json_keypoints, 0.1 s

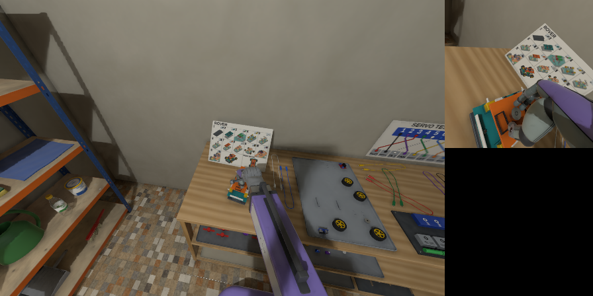R 628 180 915, -1 -1 -100, 95 31 -1, 32, tips 14 24 122, 24 70 123, 6 72 123, -8 31 76, -18 31 67. Base. Camera 39 186 1680, 75 13 -65, 17 -99 0
{"arm": {"points": [629.0, 182.2, 1034.9, 603.2, 172.3, 915.3, 652.5, 188.5, 914.6], "thumb": [14.4, 24.1, 121.6], "index": [23.8, 70.5, 122.8], "middle": [6.2, 71.6, 122.9], "ring": [-8.4, 30.8, 75.7], "little": [-17.7, 31.3, 66.8]}, "base": [0.0, 0.0, 0.000]}

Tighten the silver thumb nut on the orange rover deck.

{"arm": {"points": [629.9, 179.6, 1036.1, 611.6, 160.7, 916.1, 648.0, 198.7, 916.1], "thumb": [15.4, 24.1, 121.6], "index": [23.8, 70.8, 123.5], "middle": [6.3, 72.0, 123.1], "ring": [-9.2, 31.5, 77.7], "little": [-17.7, 32.3, 68.8]}, "base": [-0.2, 0.2, 0.000]}
